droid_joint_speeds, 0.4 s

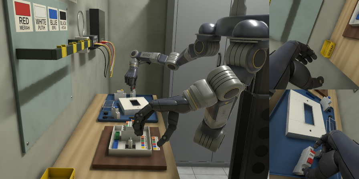R joints 62 70 -51 29 81 -103 -109, 458 -529 81, 0 0 -100, 28 96 0, 36, tips 15 12 124, 15 82 126, 6 44 74, -10 40 66, -22 39 59. L joints 27 26 33 118 39 -106 -73, 415 422 198, 42 27 -86, -84 48 -26, 46, tips 15 -16 124, 21 -77 125, 4 -78 125, -12 -78 122, -27 -80 109. Torso joints 595. Base. Camera 468 980 483, -1 -96 -26, -100 1 2

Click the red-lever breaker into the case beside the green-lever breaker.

[-0.03, -0.03, 0.00, -0.07, -0.02, 0.05, -0.05, 0.71, 0.000, 0.010, 0.000, 0.000, -0.015, 0.000, 0.000, 0.000, 0.000, 0.000, 0.000, 0.000, 0.000, 0.000, 0.000, 0.00, 0.00, 0.00, 0.00, 0.00, 0.00, 0.00, 0.52, 0.000, 0.000, 0.000, 0.000, 0.000, 0.000, 0.000, 0.000, 0.000, 0.000, 0.000, 0.000, 0.000, 0.000, 0.000, 0.000, 0.000, 0.000, 0.000]
